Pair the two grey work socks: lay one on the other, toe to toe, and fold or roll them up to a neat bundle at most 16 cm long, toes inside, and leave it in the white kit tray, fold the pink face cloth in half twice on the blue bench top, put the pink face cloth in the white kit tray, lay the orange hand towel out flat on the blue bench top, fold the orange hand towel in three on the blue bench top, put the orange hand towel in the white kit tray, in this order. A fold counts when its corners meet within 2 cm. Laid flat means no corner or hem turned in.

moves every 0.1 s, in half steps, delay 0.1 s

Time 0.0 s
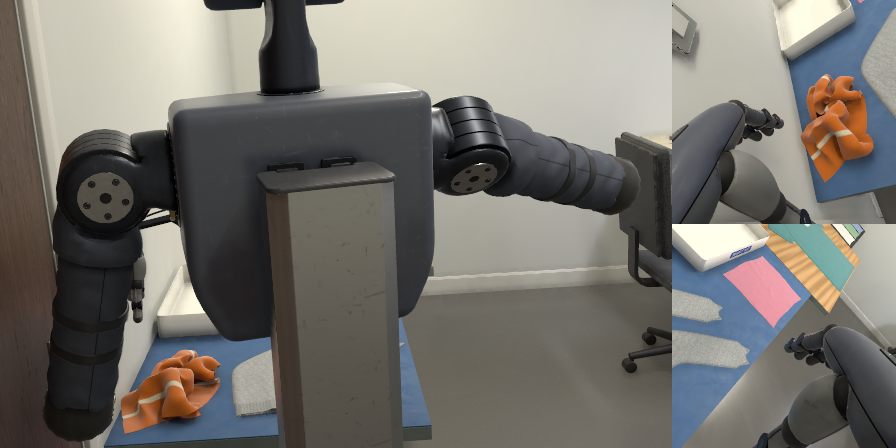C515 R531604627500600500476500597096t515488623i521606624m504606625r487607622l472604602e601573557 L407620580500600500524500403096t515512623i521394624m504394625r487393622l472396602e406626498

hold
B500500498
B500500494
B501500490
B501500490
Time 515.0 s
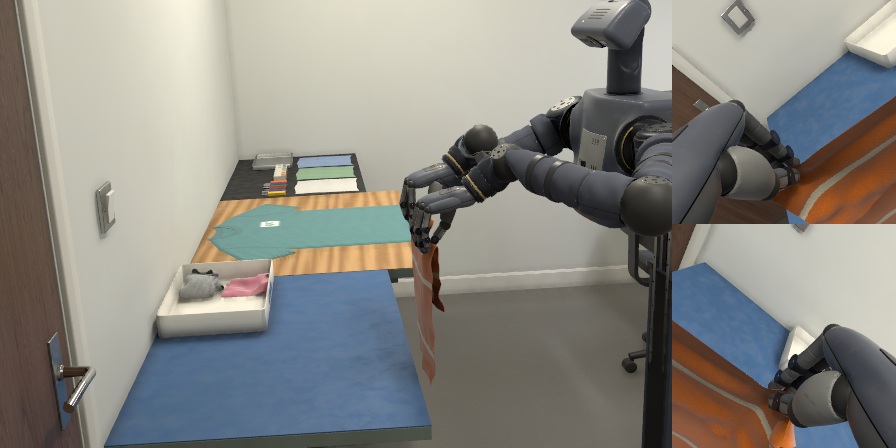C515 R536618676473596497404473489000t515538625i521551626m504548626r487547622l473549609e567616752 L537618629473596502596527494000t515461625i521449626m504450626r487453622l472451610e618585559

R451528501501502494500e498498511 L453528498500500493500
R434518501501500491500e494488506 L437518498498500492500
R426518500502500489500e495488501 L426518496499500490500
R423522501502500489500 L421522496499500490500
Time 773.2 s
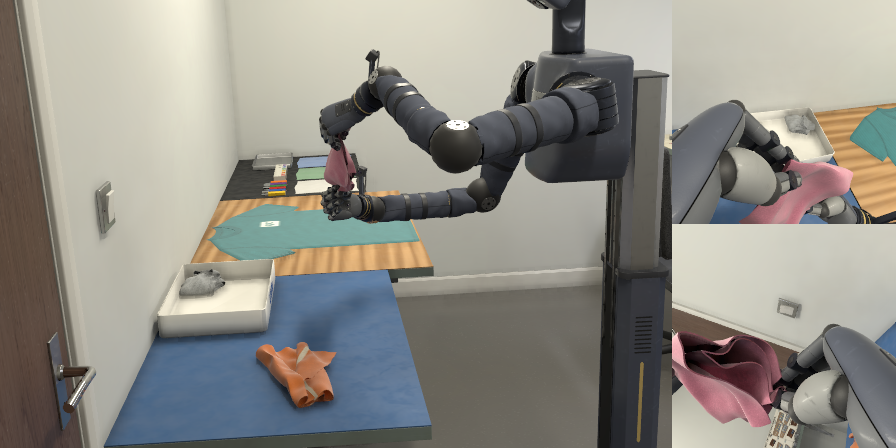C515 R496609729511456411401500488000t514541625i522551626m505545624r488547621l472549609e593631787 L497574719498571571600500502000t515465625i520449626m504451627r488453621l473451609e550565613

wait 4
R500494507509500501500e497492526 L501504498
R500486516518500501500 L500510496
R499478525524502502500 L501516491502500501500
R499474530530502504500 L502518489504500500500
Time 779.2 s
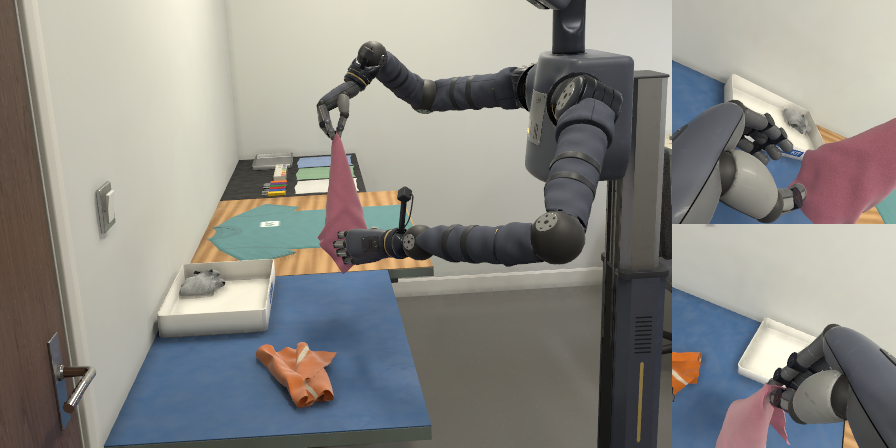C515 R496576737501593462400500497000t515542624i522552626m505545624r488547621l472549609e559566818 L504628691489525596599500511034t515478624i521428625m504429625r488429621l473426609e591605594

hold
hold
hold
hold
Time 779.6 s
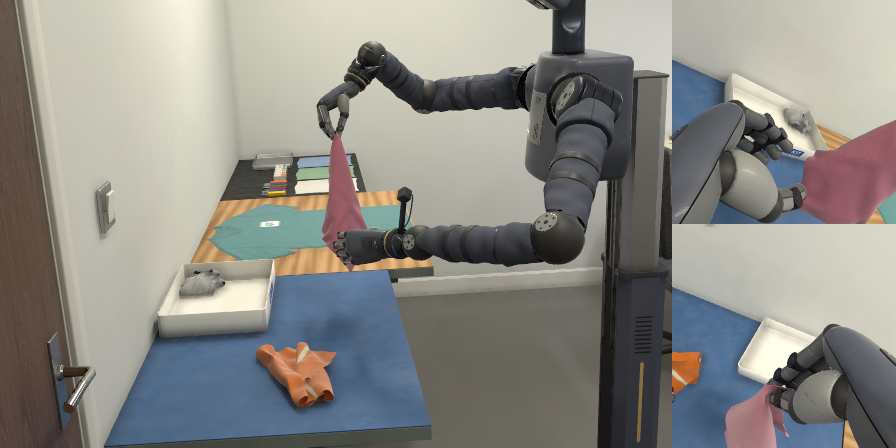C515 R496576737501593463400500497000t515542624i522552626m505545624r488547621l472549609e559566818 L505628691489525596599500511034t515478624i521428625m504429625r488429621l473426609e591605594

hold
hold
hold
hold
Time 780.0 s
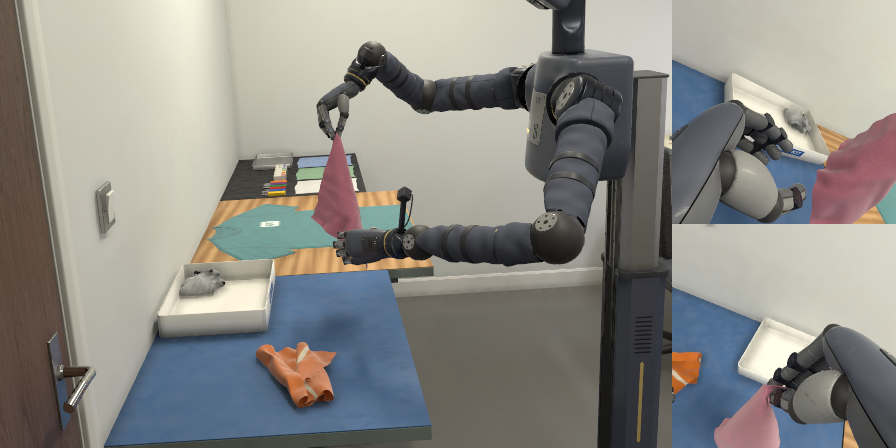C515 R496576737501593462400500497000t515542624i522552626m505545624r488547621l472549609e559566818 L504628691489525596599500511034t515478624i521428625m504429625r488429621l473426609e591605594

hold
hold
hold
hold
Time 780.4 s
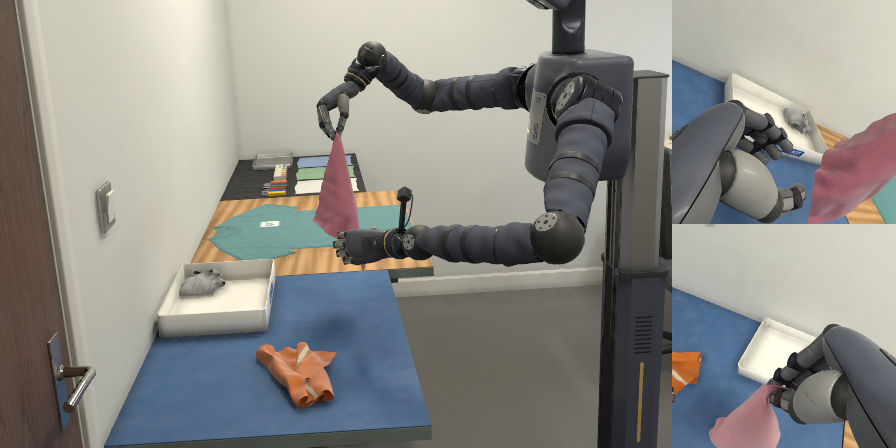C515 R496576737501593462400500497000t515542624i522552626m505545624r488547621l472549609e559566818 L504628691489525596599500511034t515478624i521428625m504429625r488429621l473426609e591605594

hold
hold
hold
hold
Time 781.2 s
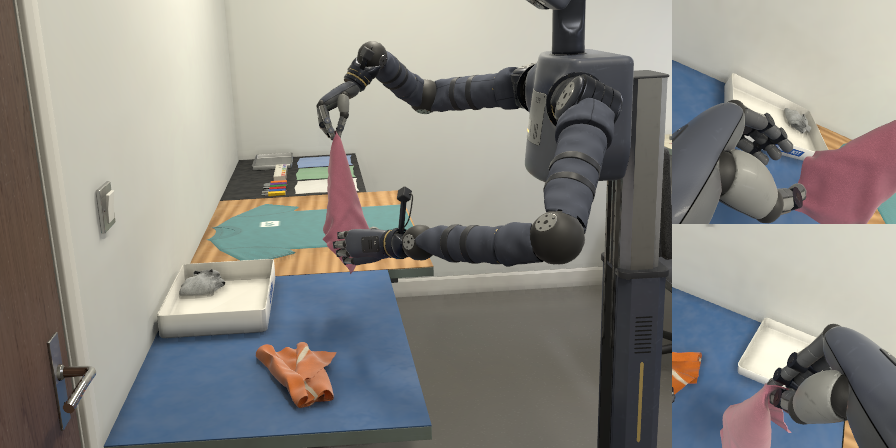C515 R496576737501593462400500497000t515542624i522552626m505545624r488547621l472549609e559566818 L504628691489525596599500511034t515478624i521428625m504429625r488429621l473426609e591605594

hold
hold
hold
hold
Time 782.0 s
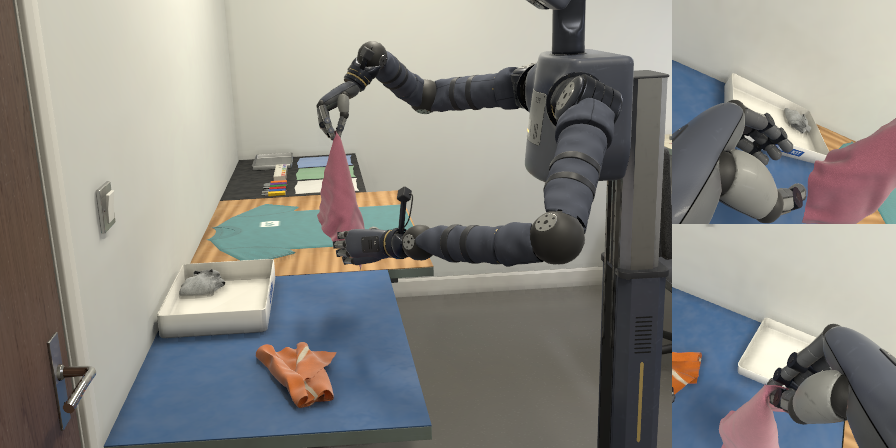C515 R496576737501593463400500497000t515542624i522552626m505545624r488547621l472549609e559566818 L504628691489525596599500511034t515478624i521428625m504429625r488429621l473426609e591605594

hold
hold
hold
hold
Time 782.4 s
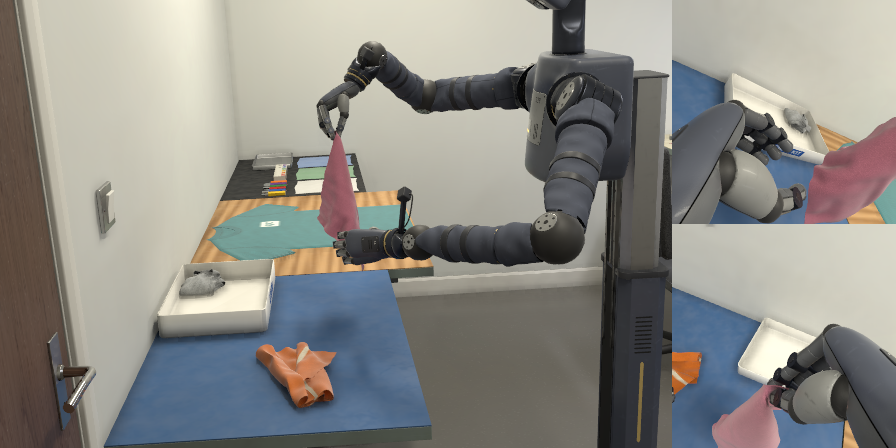C515 R496576737501593463400500497000t515542624i522552626m505545624r488547621l472549609e559566818 L504628691489525596599500511034t515478624i521428625m504429625r488429621l473426609e591605594

hold
hold
hold
hold
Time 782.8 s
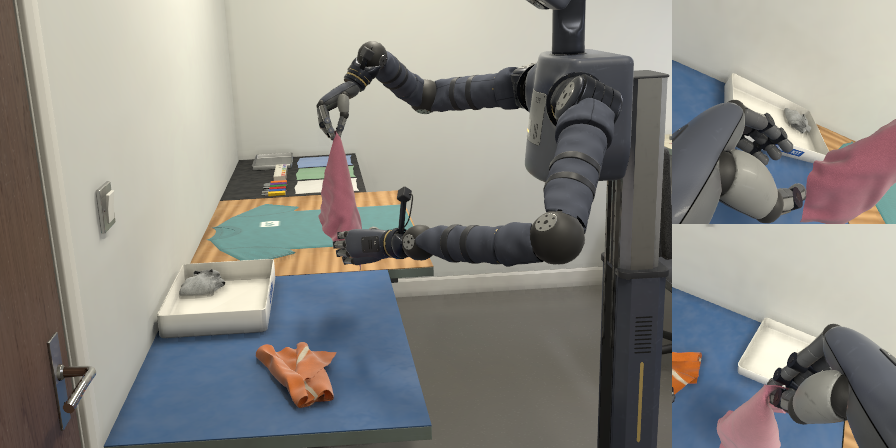C515 R496576737501593463400500497000t515542624i522552626m505545624r488547621l472549609e559566818 L504628691489525596599500511034t515478624i521428625m504429625r488429621l473426609e591605594

hold
hold
hold
hold
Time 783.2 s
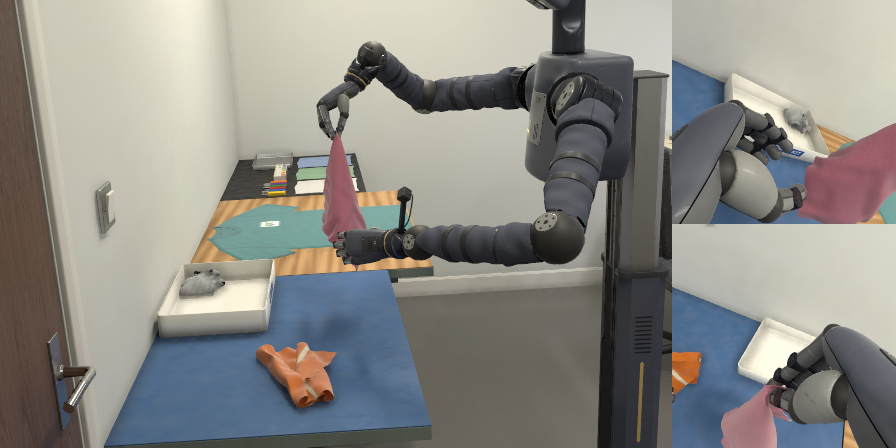C515 R496576737501593463400500497000t515542624i522552626m505545624r488547621l472549609e559566818 L504628691489525596599500511034t515478624i521428625m504429625r488429621l473426609e591605594

hold
hold
hold
hold
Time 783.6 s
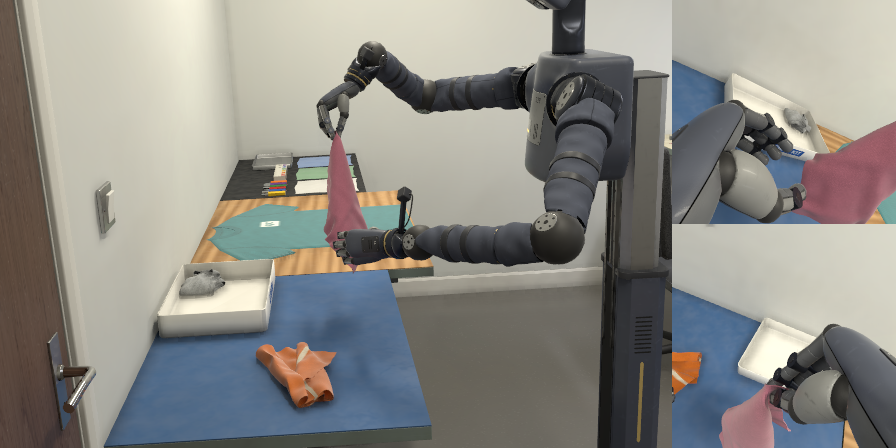C515 R496576737501593463400500497000t515542624i522552626m505545624r488547621l472549609e559566818 L504628691489525596599500511034t515478624i521428625m504429625r488429621l473426609e591605594

hold
hold
hold
hold
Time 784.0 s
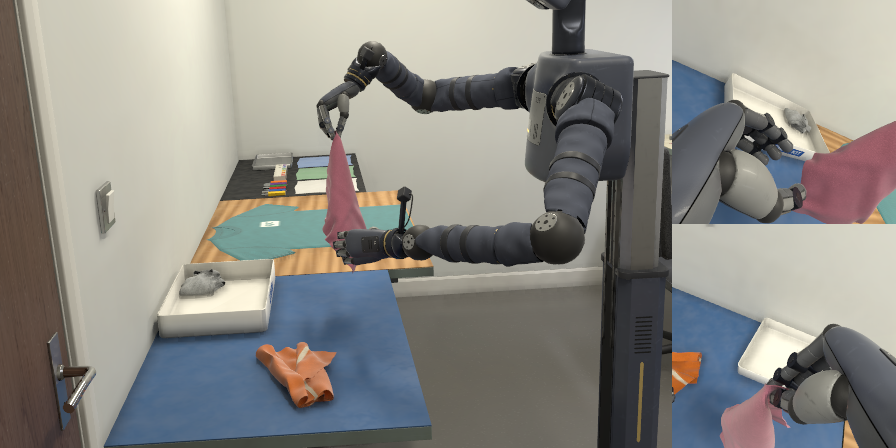C515 R496576737501593463400500497000t515542624i522552626m505545624r488547621l472549609e559566818 L504628691489525596599500511034t515478624i521428625m504429625r488429621l473426609e591605594

hold
hold
hold
hold
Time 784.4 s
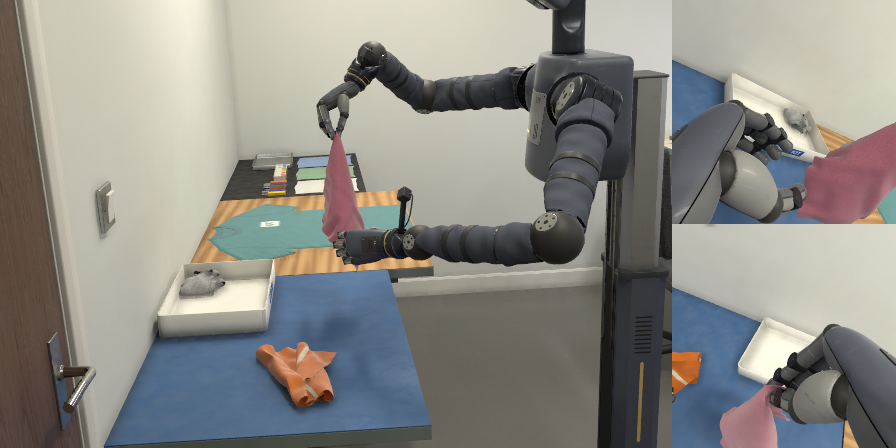C515 R496576737501593463400500497000t515542624i522552626m505545624r488547621l472549609e559566818 L504628691489525596599500511034t515478624i521428625m504429625r488429621l473426609e591605594

hold
hold
hold
hold
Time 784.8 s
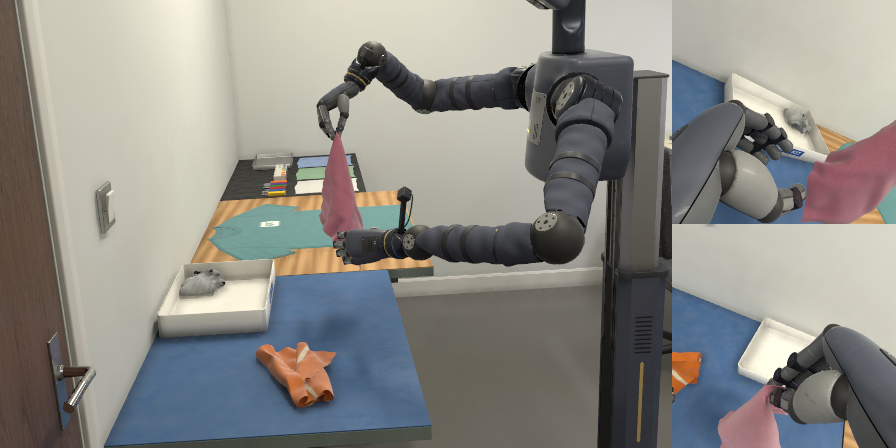C515 R496576737501593463400500497000t515542624i522552626m505545624r488547621l472549609e559566818 L504628691489525596599500511034t515478624i521428625m504429625r488429621l473426609e591605594

hold
hold
hold
hold
hold
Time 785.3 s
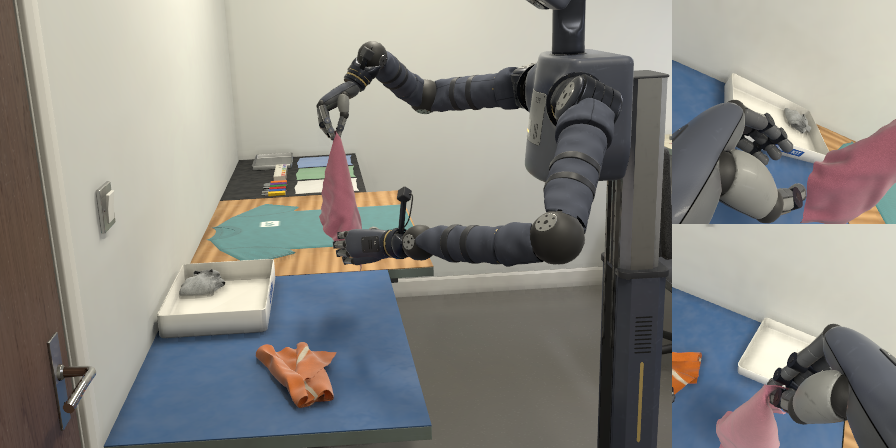C515 R496576737501593463400500497000t515542624i522552626m505545624r488547621l472549609e559566818 L504628691489525596599500511034t515478624i521428625m504429625r488429621l473426609e591605594

hold
hold
hold
hold
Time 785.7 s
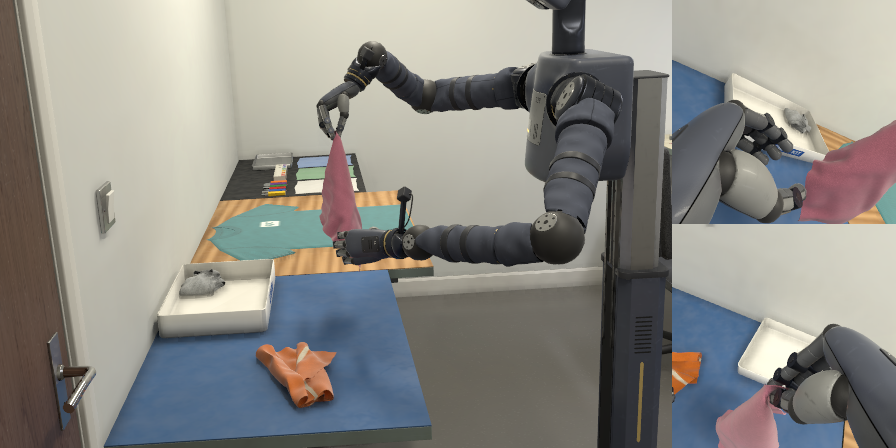C515 R496576737501593463400500497000t515542624i522552626m505545624r488547621l472549609e559566818 L504628691489525596599500511034t515478624i521428625m504429625r488429621l473426609e591605594

hold
hold
hold
hold
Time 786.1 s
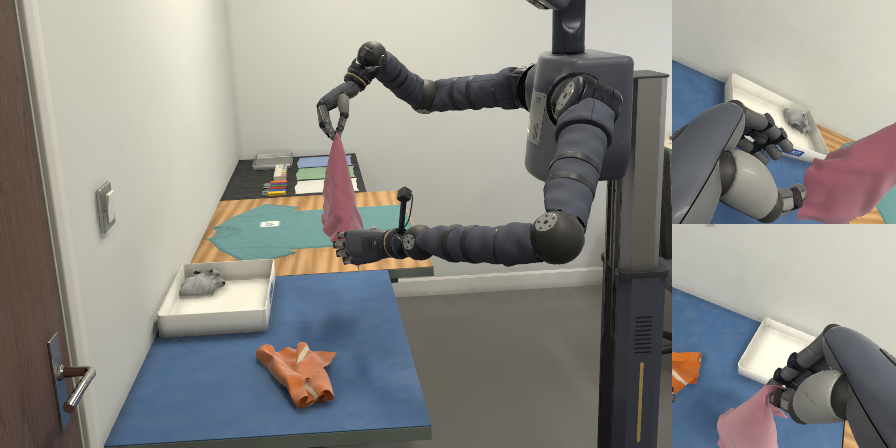C515 R496576737501593463400500497000t515542624i522552626m505545624r488547621l472549609e559566818 L504628691489525596599500511034t515478624i521428625m504429625r488429621l473426609e591605594

hold
hold
hold
hold
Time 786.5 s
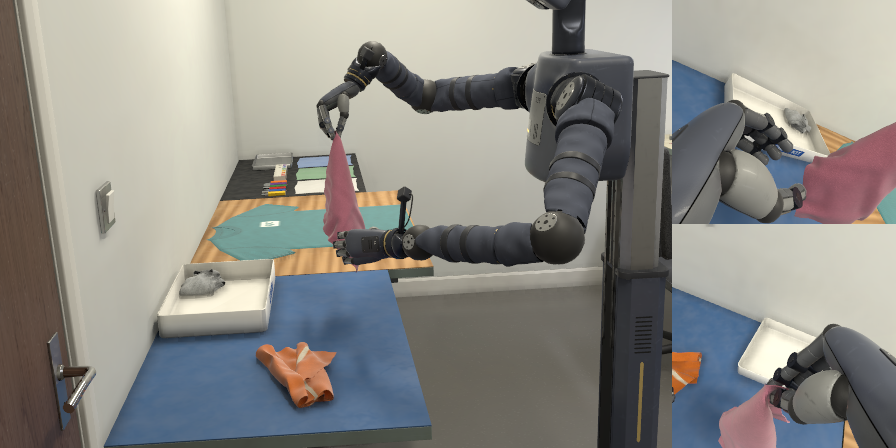C515 R496576737501593463400500497000t515542624i522552626m505545624r488547621l472549609e559566818 L504628691489525596599500511034t515478624i521428625m504429625r488429621l473426609e591605594

hold
hold
hold
hold
R501500498500492500500 L500500500500502500500
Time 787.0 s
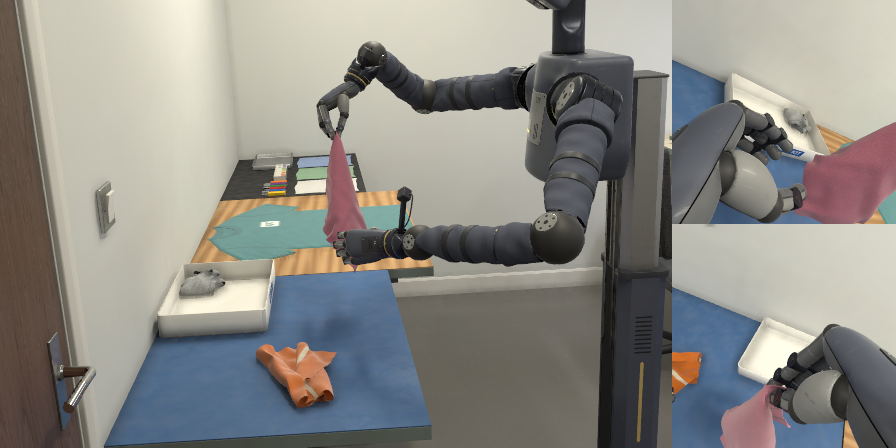C515 R496576737501593463400500497000t515542624i522552626m505545624r488547621l472549609e559566818 L504628691489525596599500511034t515478624i521428625m504429625r488429621l473426609e591605594

R503500499502482501500 L498500499500504500500
R503502499502472501500 L497500498502506501500
R504502498502466501500 L495500497502506501500
R504502498502464501500 L495502497500506500500
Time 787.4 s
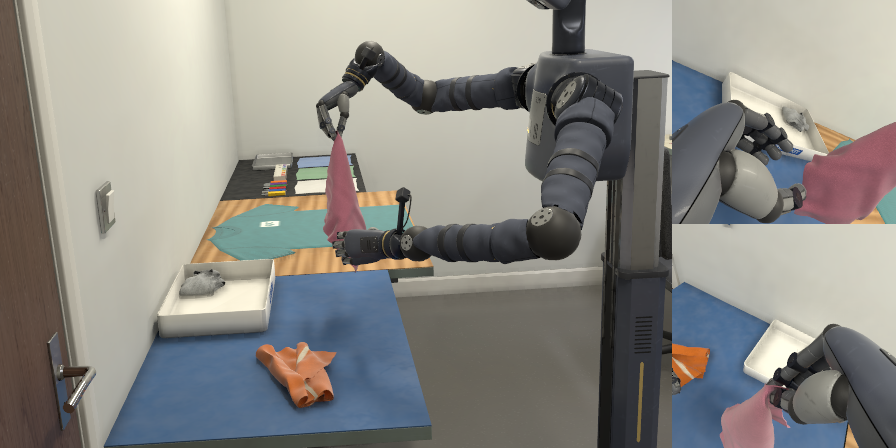C515 R496577736507593464402500481000t515543624i522552626m505546624r488547621l472549609e560567818 L504628691492524597600500508034t515478624i521428625m504429625r488429621l473426609e588600592

R505500496503464502500 L498502496500506500500
R505500496503464502500 L496502495500506500500
R506502494502462501500 L496502495500506500500
R505502496502462501500 L497500498500508500500
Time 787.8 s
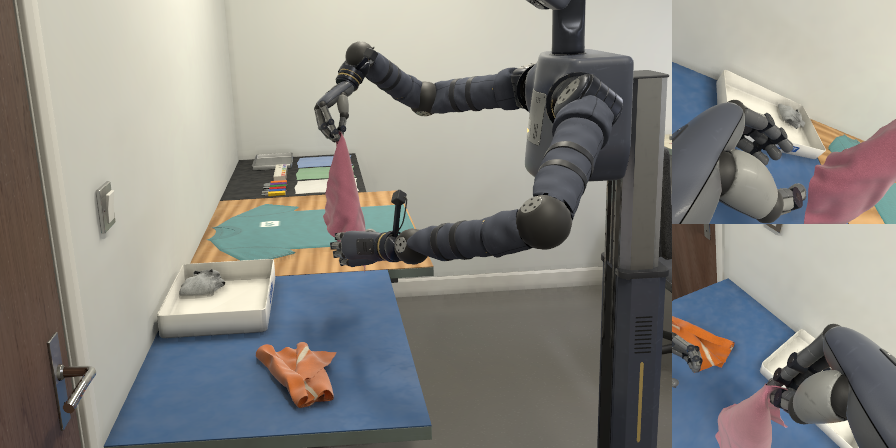C515 R498577736515594469411500455000t515543624i522552626m505546625r488547621l472549609e558568816 L503629690496524597600500504034t515478624i521428625m504429625r488429621l473426609e583595591

R504502498502464501500 L495500497501508498500
R505502496502464501500 L496502495500506500500
R505502496503462502500 L498502496500506500500
R505500496502462504500 L498500496500506500500
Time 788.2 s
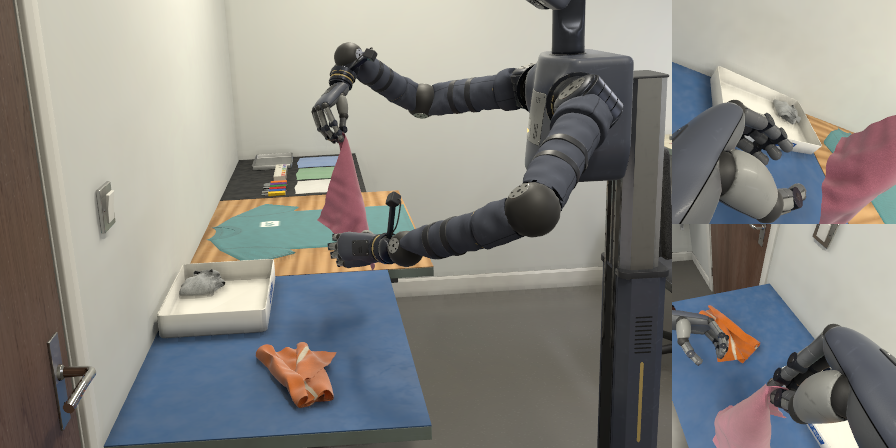C515 R499578735522595476427500432000t515543624i522552626m505546625r488547621l472549609e556568813 L503629689501524597600500498034t515478624i521428625m504429625r488429621l473426609e579590591

R506500494501464503500 L497500498500506500500
R505502496501464503500 L497502498498506499500
R504502498502462504500 L495502497500506500500
R506500497503462502500 L496502495500506500500
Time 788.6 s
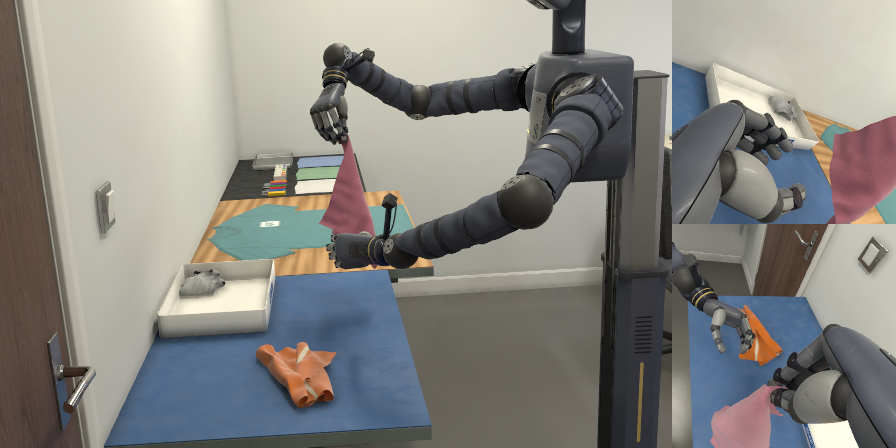C515 R500578734525595484449499414000t514543624i522552626m505546625r488547621l472549609e552568807 L502629688506524597600500494034t515478624i521428625m504429625r488429621l473426609e576586592

R507500495502464501500 L498502496500508500500
R506500494501464503500 L497502498500508500500
R505502496501462503500e486488473 L495502497500506500500
R506502497501462503500 L495500497500506500500
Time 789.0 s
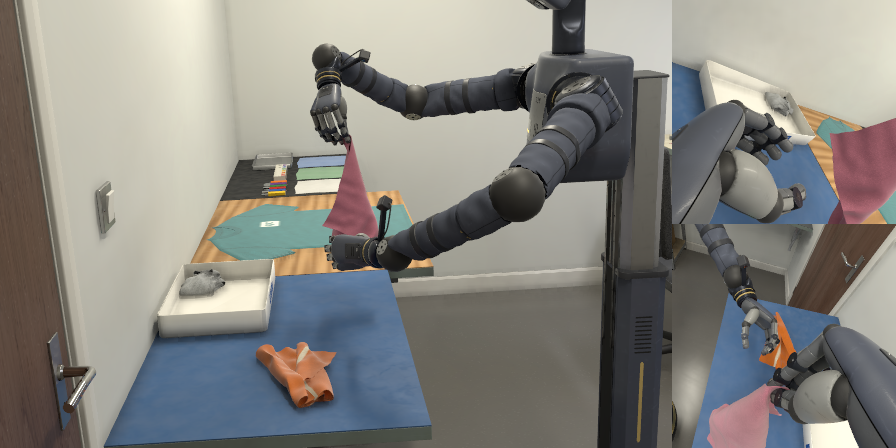C515 R501578734527596493476499403000t514543624i522552626m505546625r488547621l472549609e549566801 L501630688511524597599500488034t515478624i521428625m504429625r488429621l473426609e572583593

R506502497501464503500 L497502498500506500500
R507500495501464503500 L497500498499506502500
R507500495501462503500 L498502496500506500500
R506502497500462504500 L498500496500506500500
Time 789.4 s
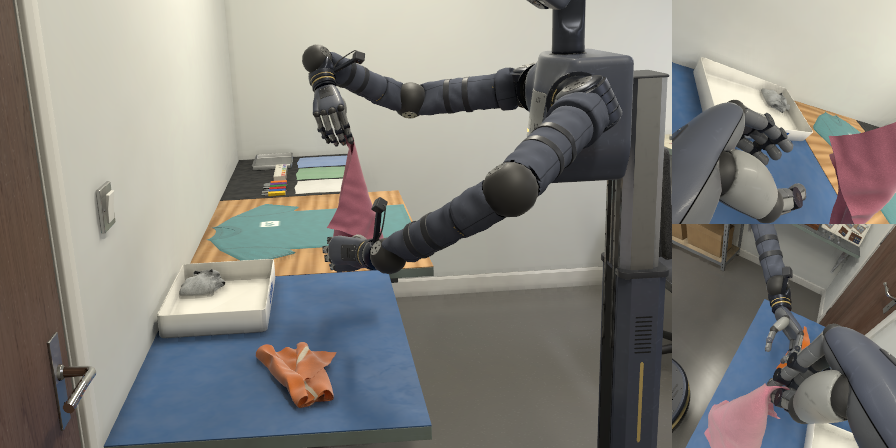C515 R503578733526597501504499400000t514544624i523552626m505546625r488547621l472549609e546565794 L500630687516524596599500484034t515478624i521428625m504429625r488429621l473426609e570581594

R505502496500464504500 L498502496500506500500
R506502497501464503500e489476475 L495502497500506500500
R506502497499462502500e494464483 L495502497500506500500
R506500497499462502500e494460483 L497502498500506500500
